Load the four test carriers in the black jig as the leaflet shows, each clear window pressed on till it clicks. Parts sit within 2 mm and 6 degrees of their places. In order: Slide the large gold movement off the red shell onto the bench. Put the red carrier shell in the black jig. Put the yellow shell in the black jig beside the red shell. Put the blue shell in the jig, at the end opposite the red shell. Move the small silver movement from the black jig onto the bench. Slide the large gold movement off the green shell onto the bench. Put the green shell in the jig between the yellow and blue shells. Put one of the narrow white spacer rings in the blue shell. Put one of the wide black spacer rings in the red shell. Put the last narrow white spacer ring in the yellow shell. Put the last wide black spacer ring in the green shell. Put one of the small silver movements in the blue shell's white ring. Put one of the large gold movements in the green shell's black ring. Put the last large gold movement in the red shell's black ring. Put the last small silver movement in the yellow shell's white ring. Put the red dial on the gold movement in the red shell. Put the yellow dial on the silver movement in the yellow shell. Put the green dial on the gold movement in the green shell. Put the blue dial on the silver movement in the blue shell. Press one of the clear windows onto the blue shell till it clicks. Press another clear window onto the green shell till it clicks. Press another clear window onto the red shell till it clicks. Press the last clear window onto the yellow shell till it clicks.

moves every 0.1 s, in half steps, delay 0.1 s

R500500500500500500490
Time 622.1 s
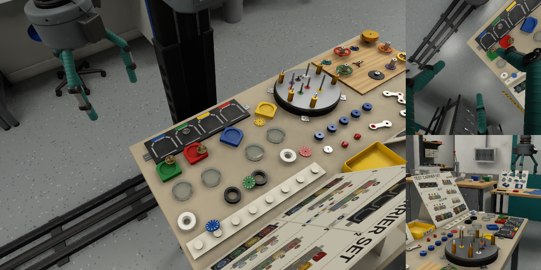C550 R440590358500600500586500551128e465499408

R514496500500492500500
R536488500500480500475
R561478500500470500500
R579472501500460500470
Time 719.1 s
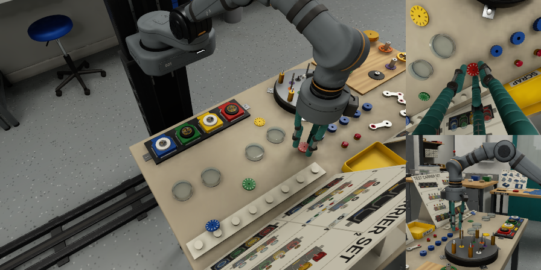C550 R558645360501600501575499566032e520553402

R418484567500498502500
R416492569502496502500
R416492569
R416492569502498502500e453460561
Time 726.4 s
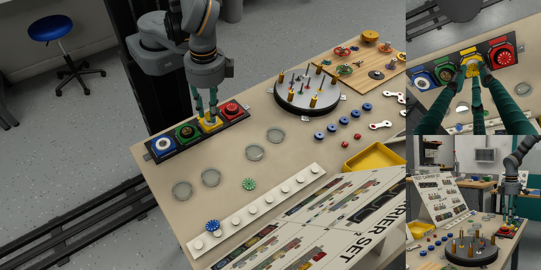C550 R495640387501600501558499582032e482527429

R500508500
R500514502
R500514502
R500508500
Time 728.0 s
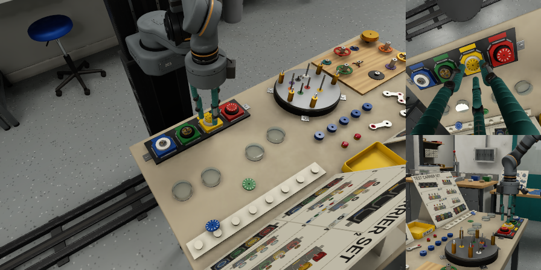C550 R496639384500600501558499582040e483527428

R539500409
R539508409500498500500
R542510408
R542512408498498498503
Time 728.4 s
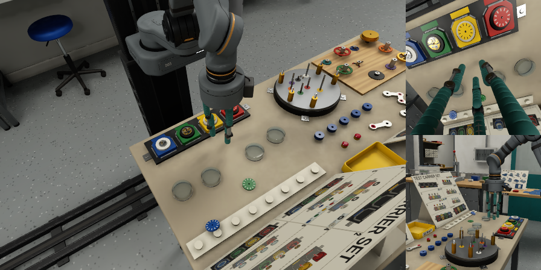C550 R505638365499600502557499582040e488532412

R540512407
R540510407
R540510405496498499500
R538518419
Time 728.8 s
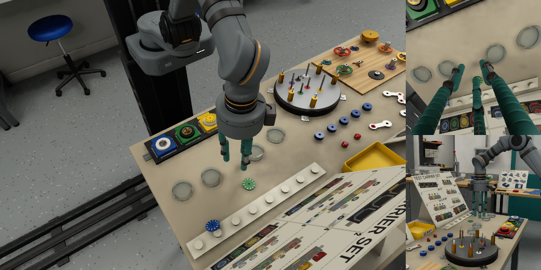C550 R514641345500600502557498582043e493542395

R526528441
R514526466
hold
hold
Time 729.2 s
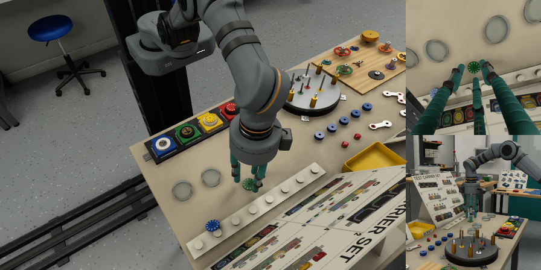C550 R519645334499600502556499583043e497553385

hold
hold
R502510498500502500500
R502520500500506500500
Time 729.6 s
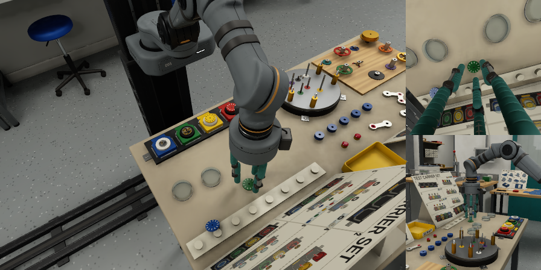C550 R519645334500600501556499583043e497552385

R502522500
R500516500
hold
R500502500500500498487
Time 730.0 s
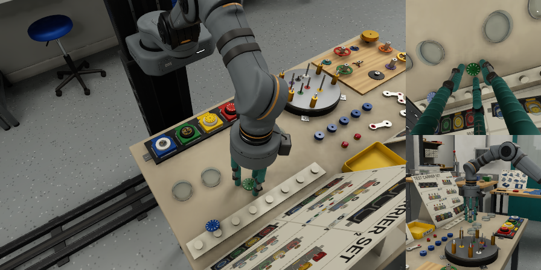C550 R519649334500600501558499581043e497554384

R500500500500496500500
R498500500500494500500
R500500500
R500500500500498500500
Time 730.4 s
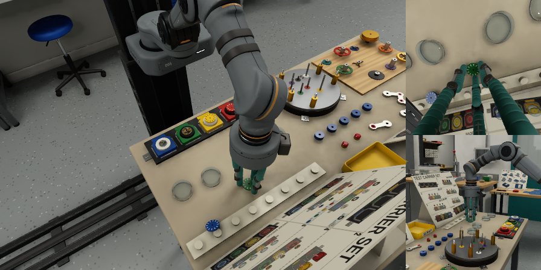C550 R519650334500600501556499583032e497554384

hold
R500500500500500500497
R500498500
R498488500
R493476505
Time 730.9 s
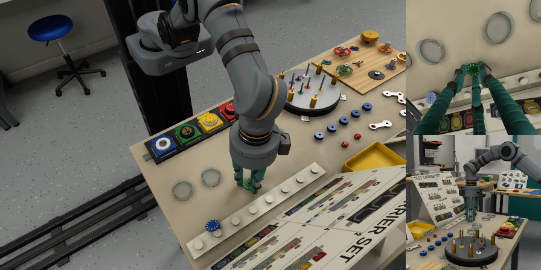C550 R519649335500600501556499583032e497554384

R475462526500502500500
R453456551500504500500
R438466567500504500500e469440564
R431484572502506500500
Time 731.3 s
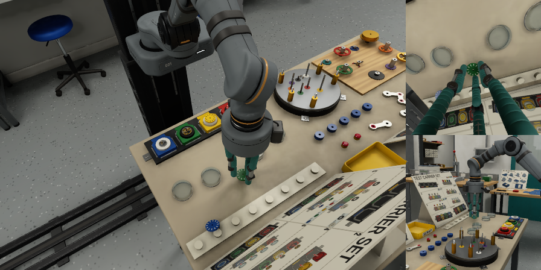C550 R514642340501600500557499582032e493546390

R431494574502506500500
R429494573502506502500
R427492575502506502500
R428492577502506502500
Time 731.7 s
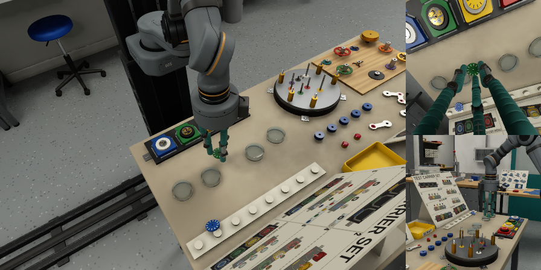C550 R499640355501600500560500580032e485535404

R429494575504506503500
R429496571504506503500
R442504559502506500500
R458510544
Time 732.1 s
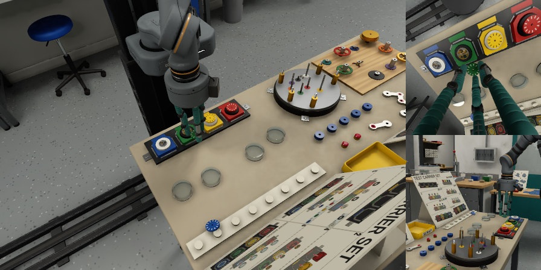C550 R483638371501600500564500577032e478529418

R480508523504502503500
R493504507
hold
R500500500
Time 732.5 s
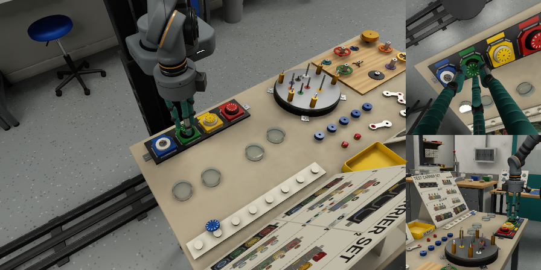C550 R478640377501600500565499576032e476528422

R500500500
R500506500500502500500
R500510500500504500500
R500514500
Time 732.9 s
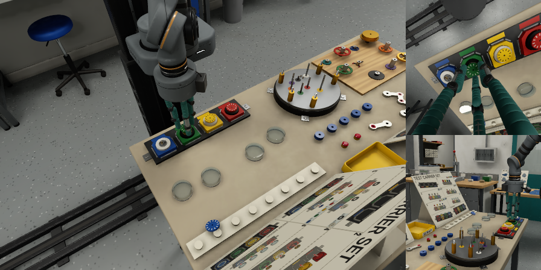C550 R478640377500600501566499575032e476528421

R500514500
R500508500
hold
hold
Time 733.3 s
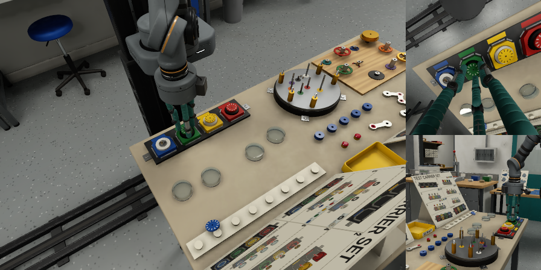C550 R478642377500600501567499575032e476528419

R500504500500500500508
hold
hold
hold
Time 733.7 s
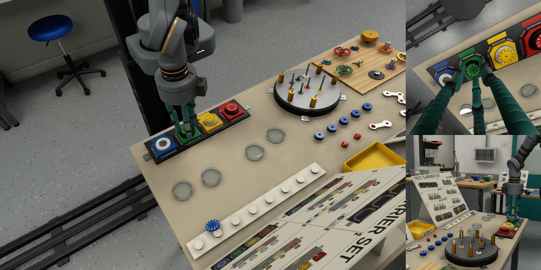C550 R478643377500600501567499575040e476529419

R500492498
R501480496
R505474470496498497500
R513476433493494495500
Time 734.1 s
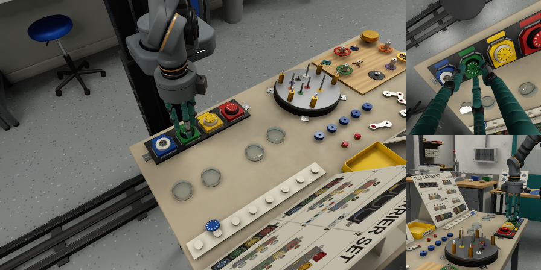C550 R478640376500600500566500575040e476528420

R520484404489492494500
R524496392487490494500
R526502391483490491500
R524504390479490490500
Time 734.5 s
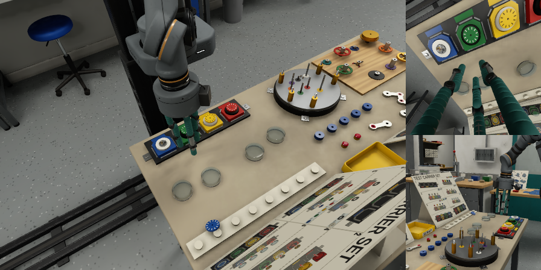C550 R482637356505600493562503579040e475530411

R523504388477490490503
R525504389477488490500
R525502389479488492500
R525502389479490492500
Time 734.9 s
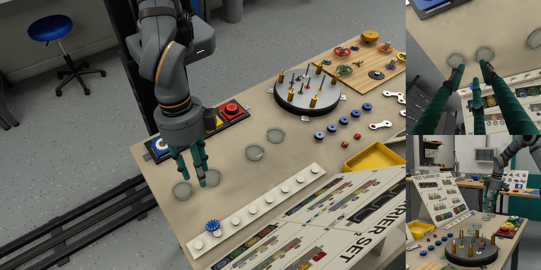C550 R488638332512597480555510583043e474536399

R523506400481492493500
R517514422481492493500
R510514451485494495500
R504506478
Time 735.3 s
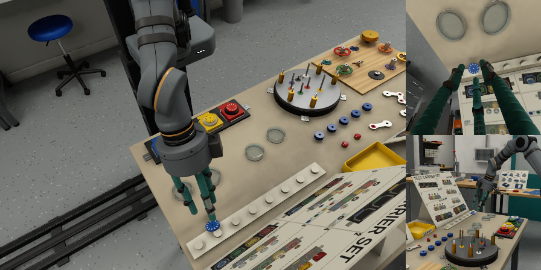C550 R492641313518594470551518584043e474543388

hold
hold
hold
R505510495499502494500
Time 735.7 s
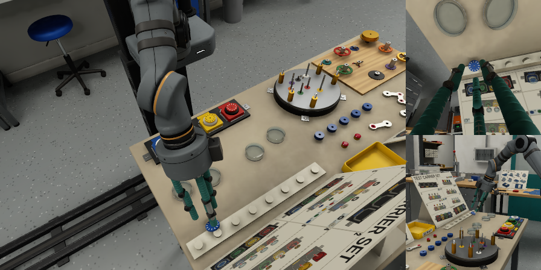C550 R492641312519593467550520584043e473543387

R508520487500506488500
R507526485
R506526489
R507520493
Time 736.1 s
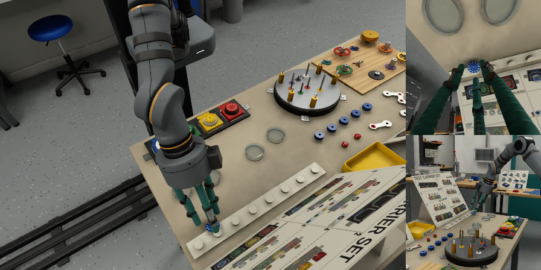C550 R494645309523592467553517583043e472546384

R505514495
R503508496
R500504500500500500487
R500502500498496500500
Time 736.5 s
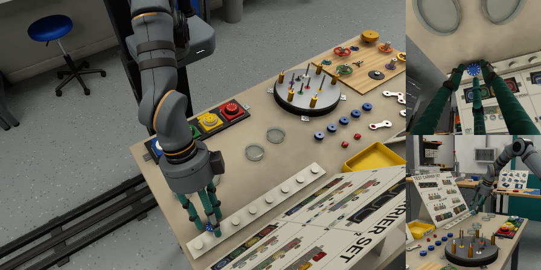C550 R495647308523592467553517583043e473548382

R500502500498494502500
hold
R502500498500498500500
hold
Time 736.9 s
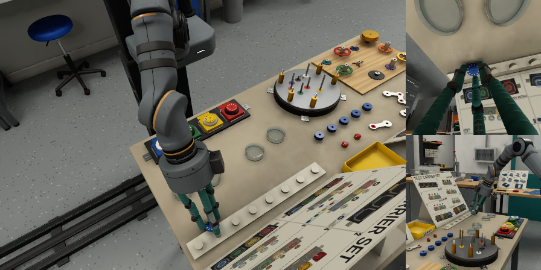C550 R495648308523591466551518584032e473547382

R500500500500500500497
hold
hold
R498476502
R494454509
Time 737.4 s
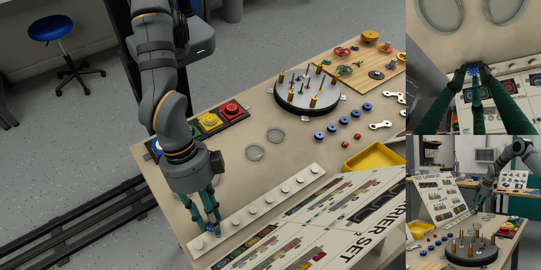C550 R495647308523591467551518584032e473548382

R477452539505498505500
R460466572513498508500
R446480590518500511500
R443492598520498513500
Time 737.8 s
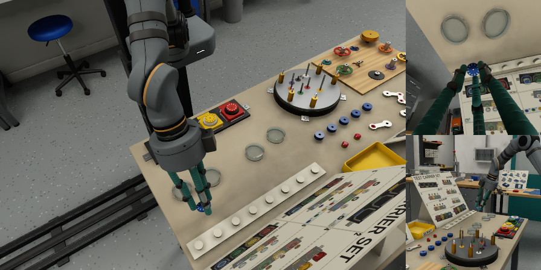C550 R489638319520594471549516586032e471541389

R443498600524498516500
R443500600526498516500
R441500600526498516500e500484535
R441498602526498516500e501486533
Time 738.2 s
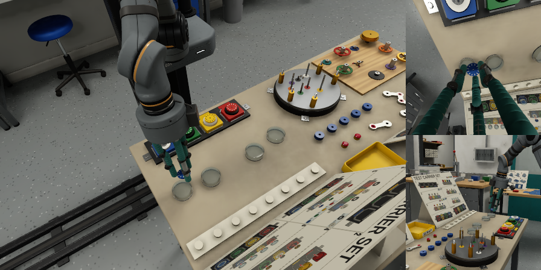C550 R476637340509599486547508588032e468534399

R443498602526498516500
R444498596524498516500
R452506579520498513500
R466512559518498511500
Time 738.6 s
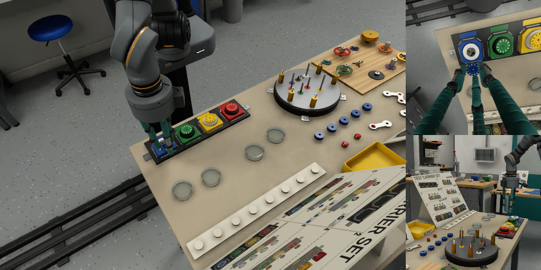C550 R464637360499600502545499589032e468531407

R482510534513500508500
R494506511
hold
hold
